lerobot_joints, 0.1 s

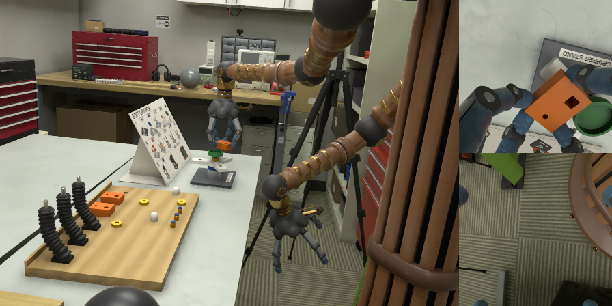R joints 4 36 -106 79 34 -103 -6, 361 16 620, 5 -52 -85, -13 84 -52, 195, tips 0 -110 179, 109 0 179, 0 109 179, -109 0 179. L joints -41 66 81 58 -65 -85 6, 830 83 879, 0 0 -100, -93 -37 0, 56, tips 0 61 179, 18 0 179, 0 -15 178, -42 0 178. Torso joints 415. Base. Camera -601 907 1311, 82 -50 -28, -50 -86 7
{"right_j1.pos": 4.4, "right_j2.pos": 35.8, "right_j3.pos": -106.0, "right_j4.pos": 79.2, "right_j5.pos": 34.5, "right_j6.pos": -103.2, "right_j7.pos": -6.0, "right_grip.pos": 100, "right_thumb_x.pos": 0.0, "right_thumb_y.pos": -109.6, "right_thumb_z.pos": 178.9, "right_index_x.pos": 109.4, "right_index_y.pos": 0.0, "right_index_z.pos": 179.0, "right_middle_x.pos": 0.0, "right_middle_y.pos": 109.4, "right_middle_z.pos": 179.0, "right_ring_x.pos": -109.4, "right_ring_y.pos": 0.0, "right_ring_z.pos": 179.0, "left_j1.pos": -40.5, "left_j2.pos": 66.4, "left_j3.pos": 80.6, "left_j4.pos": 57.6, "left_j5.pos": -65.0, "left_j6.pos": -84.6, "left_j7.pos": 5.6, "left_grip.pos": 29, "left_thumb_x.pos": 0.0, "left_thumb_y.pos": 60.9, "left_thumb_z.pos": 178.7, "left_index_x.pos": 17.5, "left_index_y.pos": -0.1, "left_index_z.pos": 178.9, "left_middle_x.pos": 0.0, "left_middle_y.pos": -14.7, "left_middle_z.pos": 178.0, "left_ring_x.pos": -42.1, "left_ring_y.pos": 0.0, "left_ring_z.pos": 178.2, "t1.pos": 414.5, "forward.pos": 0.0, "left.pos": 0.0, "turn_left.pos": 0.0}

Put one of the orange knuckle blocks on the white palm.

{"right_j1.pos": 4.4, "right_j2.pos": 35.8, "right_j3.pos": -106.0, "right_j4.pos": 79.2, "right_j5.pos": 34.5, "right_j6.pos": -103.2, "right_j7.pos": -6.0, "right_grip.pos": 100, "right_thumb_x.pos": 0.0, "right_thumb_y.pos": -109.6, "right_thumb_z.pos": 178.9, "right_index_x.pos": 109.4, "right_index_y.pos": 0.0, "right_index_z.pos": 179.0, "right_middle_x.pos": 0.0, "right_middle_y.pos": 109.4, "right_middle_z.pos": 179.0, "right_ring_x.pos": -109.4, "right_ring_y.pos": 0.0, "right_ring_z.pos": 179.0, "left_j1.pos": -40.3, "left_j2.pos": 66.1, "left_j3.pos": 80.6, "left_j4.pos": 57.1, "left_j5.pos": -64.8, "left_j6.pos": -84.1, "left_j7.pos": 5.8, "left_grip.pos": 21, "left_thumb_x.pos": 0.0, "left_thumb_y.pos": 44.5, "left_thumb_z.pos": 174.9, "left_index_x.pos": -4.9, "left_index_y.pos": -0.4, "left_index_z.pos": 165.4, "left_middle_x.pos": -0.1, "left_middle_y.pos": 5.0, "left_middle_z.pos": 166.3, "left_ring_x.pos": -21.2, "left_ring_y.pos": -0.7, "left_ring_z.pos": 170.3, "t1.pos": 414.5, "forward.pos": 0.0, "left.pos": 0.0, "turn_left.pos": 0.0}
